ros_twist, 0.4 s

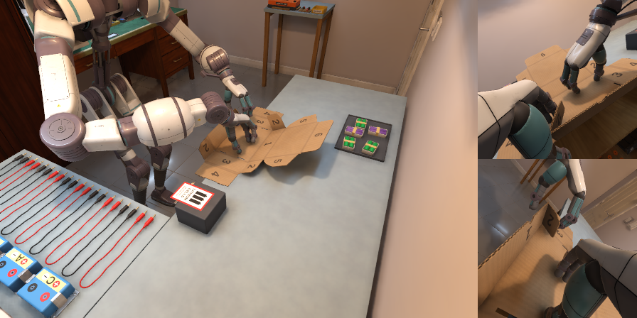R 714 -53 865, 30 0 -95, 9 100 3, 60, tips 22 17 153, 30 98 154, 6 98 154. L 602 100 882, 15 -20 -97, -97 16 -18, 61, tips 21 -18 153, 30 -99 154, 6 -98 154. Base. Camera 1126 -866 1582, -36 66 -66, 88 47 -1

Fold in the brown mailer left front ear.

right_twist: {linear: {x: 0.000, y: 0.000, z: 0.000}, angular: {x: 0.00, y: 0.00, z: 0.00}}
right_gripper: {position: 0.061}
right_thumb: {thumb_x: 0.000, thumb_y: 0.000, thumb_z: 0.000}
right_index: {index_x: 0.000, index_y: 0.000, index_z: 0.000}
right_middle: {middle_x: 0.000, middle_y: 0.000, middle_z: 0.000}
left_twist: {linear: {x: -0.054, y: -0.076, z: -0.014}, angular: {x: 0.25, y: 0.34, z: 0.15}}
left_gripper: {position: 0.061}
left_thumb: {thumb_x: 0.000, thumb_y: 0.000, thumb_z: 0.000}
left_index: {index_x: 0.000, index_y: 0.000, index_z: 0.000}
left_middle: {middle_x: 0.000, middle_y: 0.000, middle_z: 0.000}
cmd_vel: {linear: {x: 0.000, y: 0.000}, angular: {z: 0.000}}
